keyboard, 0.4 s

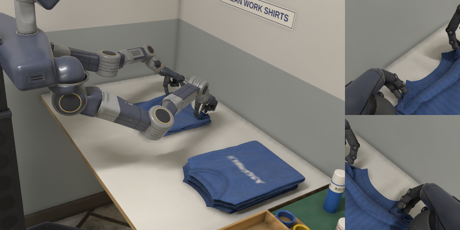R 180 840 1602, -11 97 23, 64 -11 76, 42, tips 15 18 125, 24 76 126, 6 75 125, -10 40 66, -21 39 59. L 67 840 1772, 17 97 -18, -95 11 -30, 42, tips 15 -18 124, 24 -75 126, 6 -75 125, -10 -40 66, -21 -39 59. Base. Camera 1692, 3 47 88, 100 -7 0

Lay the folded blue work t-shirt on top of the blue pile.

R> d6 w2 i2 l3 x1 L> d6 w4 i2 l3 x1
